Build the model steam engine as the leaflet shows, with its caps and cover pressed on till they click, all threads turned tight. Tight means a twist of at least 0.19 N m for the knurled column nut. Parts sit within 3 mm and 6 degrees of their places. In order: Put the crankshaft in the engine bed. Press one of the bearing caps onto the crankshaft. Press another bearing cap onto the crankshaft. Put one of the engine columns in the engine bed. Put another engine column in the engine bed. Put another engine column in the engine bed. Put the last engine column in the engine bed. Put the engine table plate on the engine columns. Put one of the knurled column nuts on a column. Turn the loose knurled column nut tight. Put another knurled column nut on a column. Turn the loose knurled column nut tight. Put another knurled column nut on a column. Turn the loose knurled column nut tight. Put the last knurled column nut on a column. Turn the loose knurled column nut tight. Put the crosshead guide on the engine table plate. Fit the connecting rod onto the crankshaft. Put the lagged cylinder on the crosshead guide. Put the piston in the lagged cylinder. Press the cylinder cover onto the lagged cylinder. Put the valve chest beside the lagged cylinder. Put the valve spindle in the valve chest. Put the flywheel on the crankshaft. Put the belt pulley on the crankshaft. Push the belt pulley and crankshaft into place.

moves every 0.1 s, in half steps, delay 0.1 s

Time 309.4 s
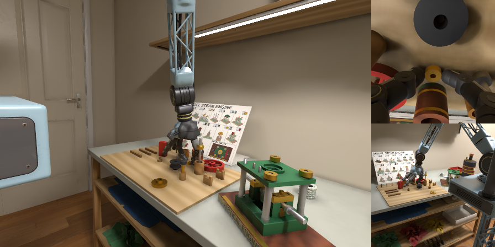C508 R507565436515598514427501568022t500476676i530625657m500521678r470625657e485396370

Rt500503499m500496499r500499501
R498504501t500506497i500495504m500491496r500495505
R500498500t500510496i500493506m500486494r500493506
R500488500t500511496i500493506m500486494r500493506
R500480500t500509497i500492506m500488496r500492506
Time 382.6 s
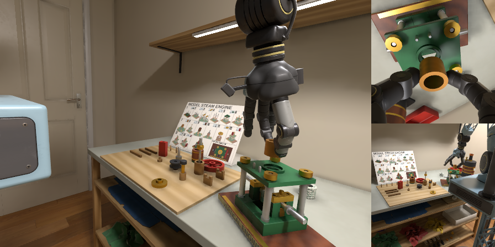C508 R552523350524597511501488599032t500471675i530599675m500526677r470599675e475363309

hold
hold
hold
R500506500
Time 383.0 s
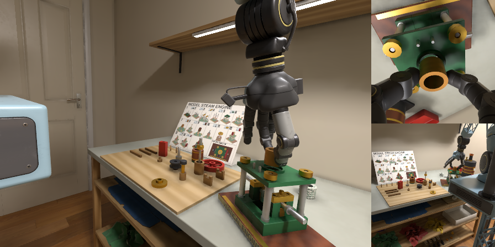C508 R552527350524597511501488599032t500471675i530599675m500526677r470599675e478365310

R500510500
R500510500
R500506500
R502504499
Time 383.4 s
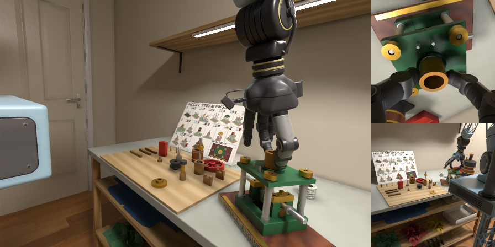C508 R552529350523597511501488599032t500471675i530599675m500526677r470599675e479365311

hold
hold
R500500500
hold
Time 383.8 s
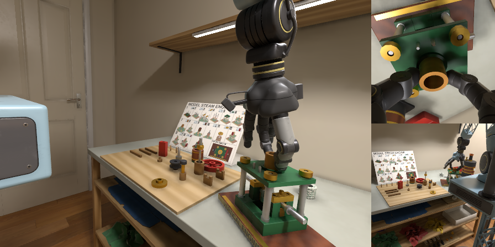C508 R552530350523597511501488599032t500471675i530599675m500526677r470599675e480366311

R498500501
R498500501
R497500499
R499502498
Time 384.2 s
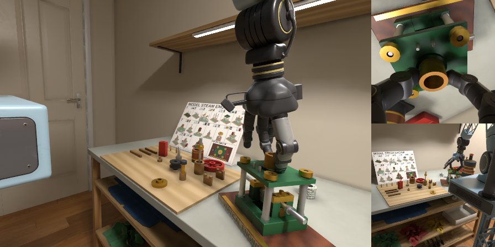C508 R552530350524597511501488599032t500471675i530599675m500526677r470599675e480366312

R500502500
R500504500
R500504500
hold
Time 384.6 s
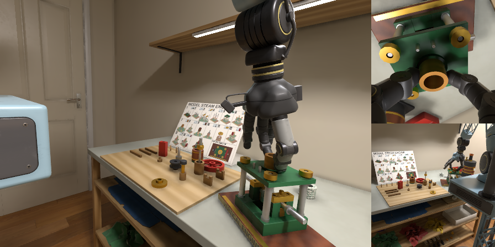C508 R552531350524597511501488599032t500471675i530599675m500526677r470599675e481366312

hold
Rt500512496m500481494
Rt500499500m500499500
Rm500501500
R500504500
Rt500499500
Rm500500499
Rt500495500i500502499m500504500r500502499
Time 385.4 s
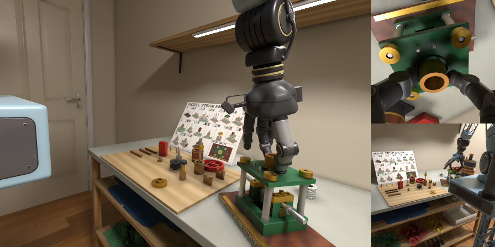C508 R552531350524597511501488599037t500469675i530599675m500529678r470599675e481366312

Rt500490500i500513492m500509500r500513492
Ri500519488r500519488
Rt500495500i500518487r500518487
Ri500511491m500502500r500511491
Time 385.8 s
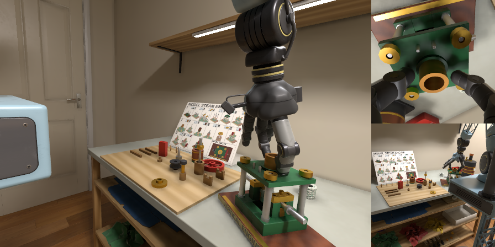C508 R552531350524597511501488599053t500461676i530614666m500537678r470614666e481366312

Ri500505496r500508493
Ri500509492
hold
Ri500505496
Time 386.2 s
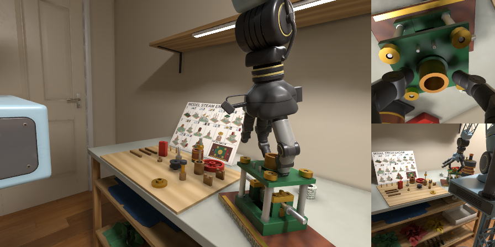C508 R552531350524597511501488599054t500460676i530621661m500538678r470623658e481366312

Ri500504496r500501499
Ri500502498
R500488500t500503500m500497500
R500466500t500506500m500494500
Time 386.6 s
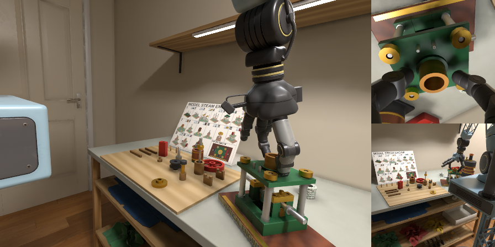C508 R552531350523597511501488599054t500460676i530624657m500538678r470624657e481366312

R498452501t500510500m500491500
R497452503t500511500m500489500
R491458518499502504500t500504499i500499501m500494499r500499501
R480462539499504509500t500515495i500495504m500476492r500495504
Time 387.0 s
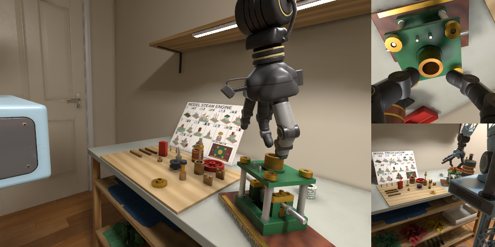C508 R551522350523597511501488599034t500470676i530624657m500527678r470624657e475363309

R466464565498504511500t500501501i500500499m500499501r500501500
R451470590497502510500t500502501i500502498m500502502
R444476605498500507500t500509498i500500501m500489497r500499501
R437482609498500507500t500499501i500502499m500503501r500501500
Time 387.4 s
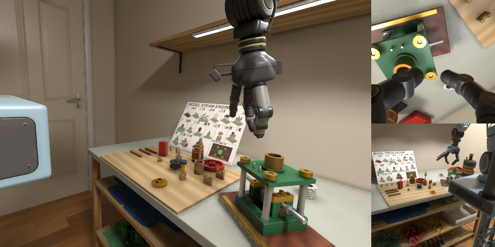C508 R543515366517598509504490599024t500474675i530624657m500521677r470625657e469361312

R437484609500498506500t500498501
R438488611500496506500i500501499
R438490611501494508500m500504501
R438496611499492509500
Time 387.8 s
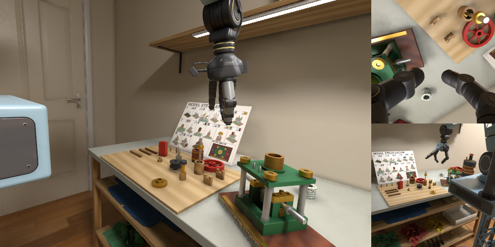C508 R530511389513599508503491600025t500475675i530625657m500523678r470624658e466361321

R444504605500490511500
R450512592498490513500
R465522568498492513500
R481530541500496511500
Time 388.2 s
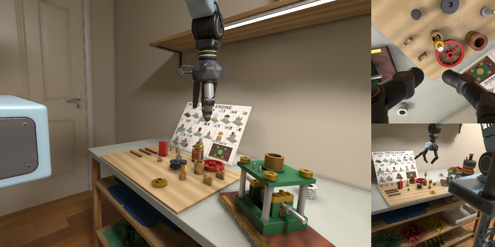C508 R518513411504600507497493600026t500475675i530625657m500523678r470624658e469365331

R491536518501500508500
R498540505
R500536500
hold
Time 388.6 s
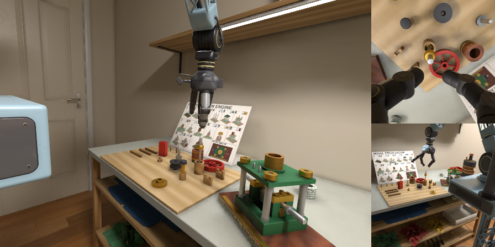C508 R516521414499600507497493600026t500475675i530625657m500523678r470624658e475370337

hold
hold
hold
R500516500
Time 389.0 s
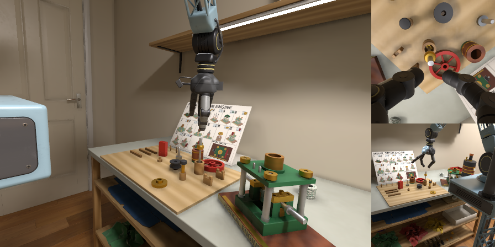C508 R516522414499600507496493600026t500475675i530625657m500523678r470624658e476371338

R500530500
R500542500
R500544500
R499540498
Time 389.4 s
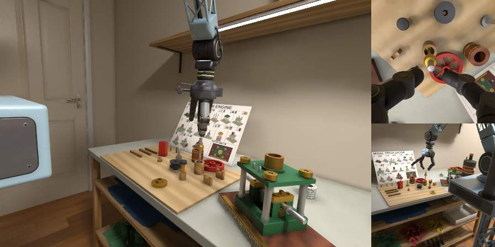C508 R516529414499600507496493600026t500474675i530625657m500523678r470624658e478373341

R502530499
R500516500
hold
hold
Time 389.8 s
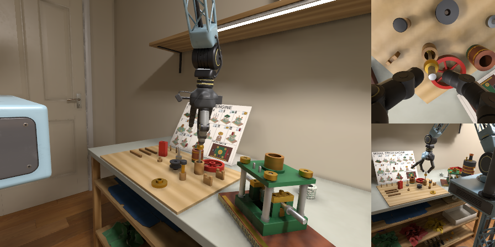C508 R516534414499600507496493600026t500474675i530625657m500523678r470624658e481376344

hold
Rt500501500m500499500
R500502500t500504500m500496500
hold
Rt500504500m500496500
Rt500504500m500496500
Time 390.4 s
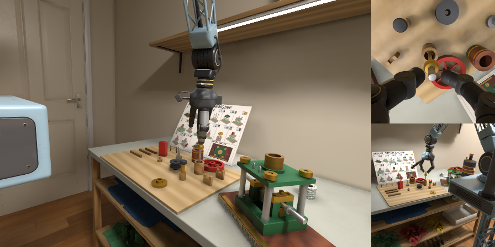C508 R516534414499600507496493600020t500477675i530625657m500521678r470624658e481376344

Rt500504500m500496500
Rt500504500m500496500
Rt500504500m500496500
Rt500504500m500496500
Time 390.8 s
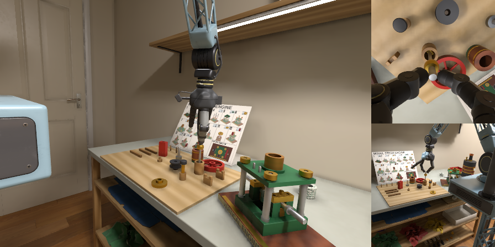C508 R516534414499600507496493600011t500482675i530625657m500516678r470624658e481376344

Rt500499500m500499500
R500496500t500511496i500496503m500482492r500499501
R500490500t500522489i500493506m500465480r500495504
R500478500497498499500t500531483i500493506m500456471r500492507
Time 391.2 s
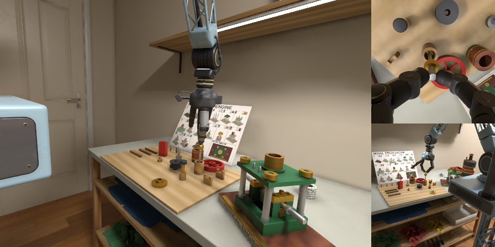C508 R516534414499600507496493600007t500483676i530622659m500513677r470623658e481376344

R498464501i500492506m500458472r500492506
R498450501i500492506m500457472r500492506
R499444498i500492506r500492506
R499448498i500492505r500492505
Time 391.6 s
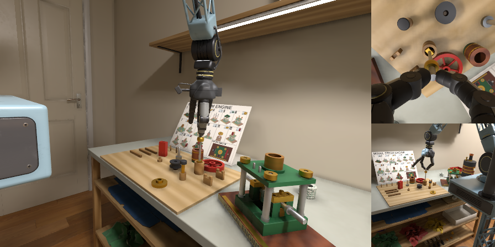C508 R516526414500600506495494600005t500485675i530613666m500513677r470613666e478373341

R500460500i500492505r500493505
R501478502i500492505
Ri500492504r500496502
Rr500501499
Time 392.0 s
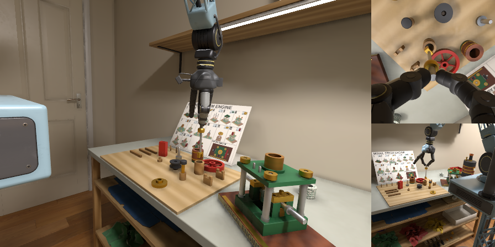C508 R516519414500600506496494600005t500485675i530603673m500513677r470606672e474370337

hold
R501498497500502500500i500496502r500498501
R509488484500506500500
R522476467500510500500
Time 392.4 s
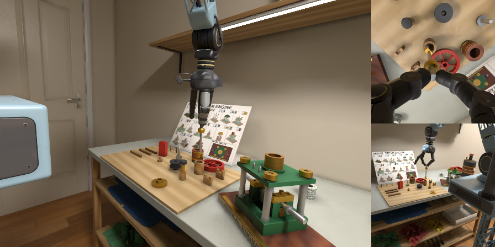C508 R516519414500600506497494600005t500485675i530597675m500513677r470605672e474370337

R536462445500514500500i500498501r500497501
R547454428500518500500
R552444418500520500500i500499500r500497501
R553440411501522502500r500495502
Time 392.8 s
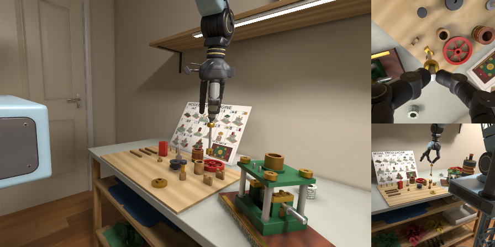C508 R524510401501600506508494600005t500485675i530595676m500513677r470600674e471365329

R554438408501520502500
R554440408500518500500r500496502
R551442405500516500500
R549444404500516500500
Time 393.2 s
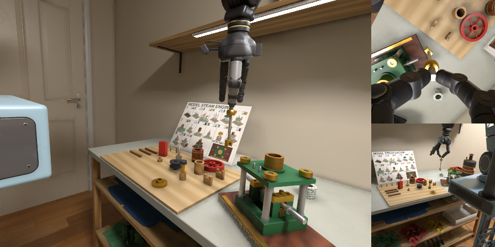C508 R536497382501600507522493597005t500485675i530594676m500513677r470596676e465360317

R552448403498518501500
R554454402498522501500
R551466410500524500500
R543480419500524500500
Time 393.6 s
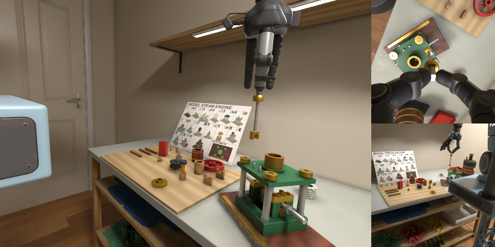C508 R547487361502600507536492593005t500485675i530594676m500513677r470595676e459357309

R530500442500522500500
R518518466500518500500
R508530487498510501500
R502534495
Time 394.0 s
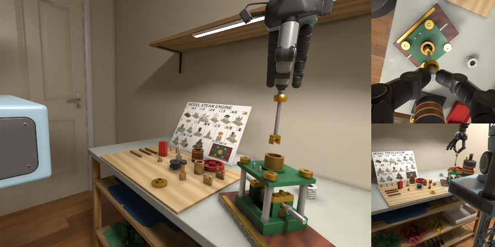C508 R552488350503600508549492587005t500485675i530594676m500513677r470595676e460357306

R500522500
R498508501
R498498501
hold
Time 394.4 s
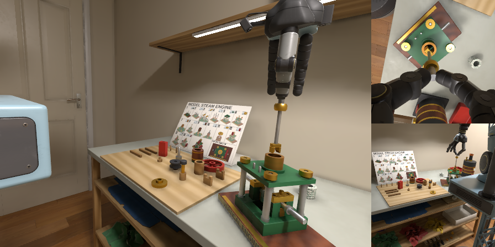C508 R553492350503600507550493586005t500485675i530594676m500513677r470595676e463358307

hold
R502504499
R503510501501500502500
R503512501
R502508499
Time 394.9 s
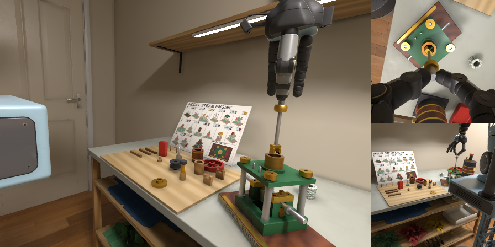C508 R553493350502600507550493586005t500485675i530594676m500513677r470595676e464358307

R500506500
R500506500
hold
hold
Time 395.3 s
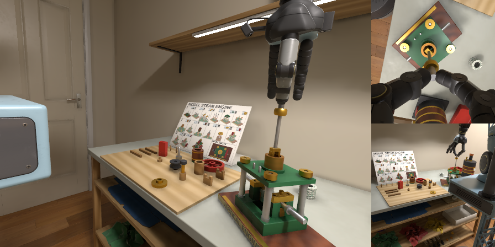C508 R553495350502600507550493586005t500485675i530594676m500513677r470595676e465359308

hold
hold
R500520500
R500540500
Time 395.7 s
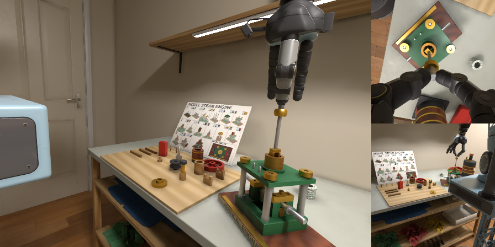C508 R553495350502600507550493586005t500485675i530594676m500513677r470595676e465359308

R500550500
R500550500
R497552499
R499552498
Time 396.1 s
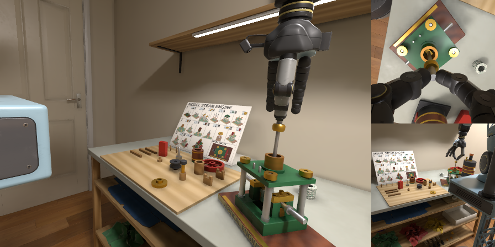C508 R553505350502600507550493586005t500485675i530594676m500513677r470595676e471361309

R500546500
R500536500502500499500
R498522501
R500510500
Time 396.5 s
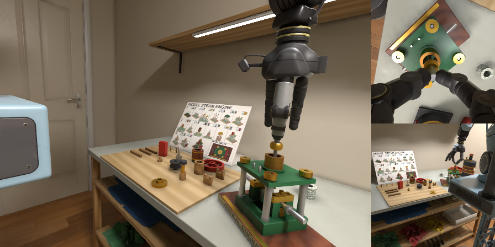C508 R553515350502600507550493586005t500485675i530594676m500513677r470595676e477364311

R500506500
R500506500
hold
hold
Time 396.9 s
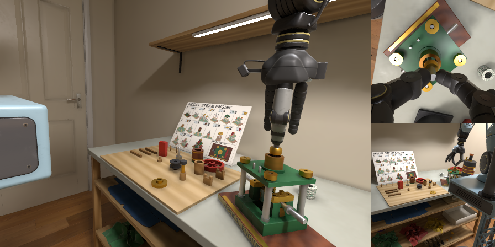C508 R553517350502600508550492586005t500485675i530594676m500513677r470595676e478365311

hold
R497508499
R497518499
R500520500
R500514500
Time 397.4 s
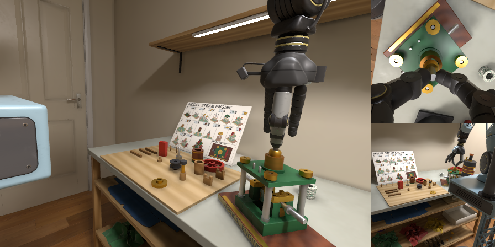C508 R553519350502600508550492586005t500485675i530594676m500513677r470595676e480365312

R500508500
R500506500
R500506500
R500506500
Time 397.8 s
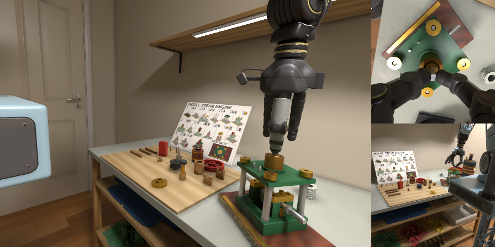C508 R553522350502600508550492586005t500485675i530594676m500513677r470595676e481366312

R500506500
R500506500
hold
hold
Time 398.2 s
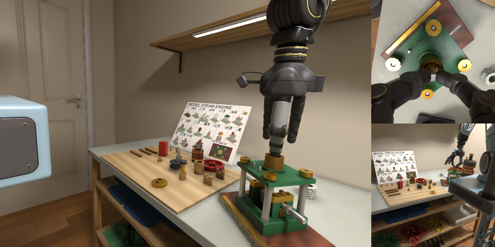C508 R553523350502600508550492586005t500485675i530594676m500513677r470595676e482367312

hold
R500500500t500515493m500476488
Rt500499500m500499500
Rm500501500
hold
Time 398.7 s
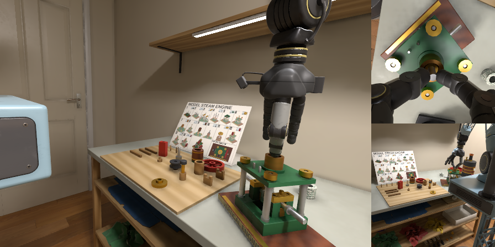C508 R553524350502600508550492586008t500483675i530594676m500514678r470595676e483367313

Rt500500499m500500499
hold
Rt500497500m500502500
Rt500497500m500502500
hold
Ri500513494m500502500r500512494
